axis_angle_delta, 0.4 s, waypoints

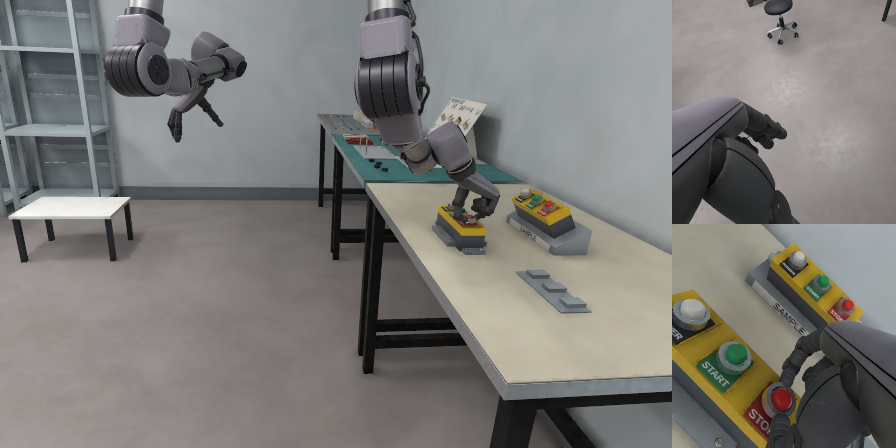R 296 -410 864, 0 1 -100, 67 -74 -1, 14, tips 15 26 108, 22 64 110, 5 45 63, -12 43 56, -28 40 51. L 251 344 1023, 40 -8 -92, 49 -82 28, 96, tips 15 12 123, 26 -105 124, 5 -106 125, -16 -106 122, -40 -102 103. Base. Camera -776 -497 1211, 87 36 -34, 39 -92 4

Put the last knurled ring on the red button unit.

right position: -0.2 0.3 -0.1; rotation: -0.02 0.01 -1.00 38.4; gripper: 0.0; thumb: 0.2 0.6 -0.2; index: 0.0 -0.7 -0.3; middle: 0.0 0.0 0.0; ring: 0.0 0.0 0.0; little: 0.0 0.0 0.0
left position: 0.0 0.1 0.0
base: 0.0 0.0 0.0
